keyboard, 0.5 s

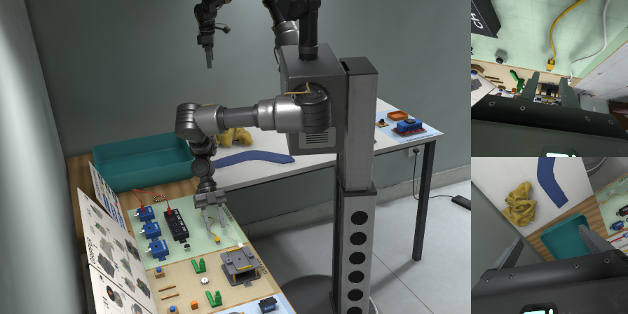R -151 618 2108, 0 100 0, -1 0 -100, 110. L -140 1018 1463, 16 81 -56, 96 0 27, 40. Base. Camera 1074, -3 46 89, 100 7 0

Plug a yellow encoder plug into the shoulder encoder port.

L> d1 f25 s8
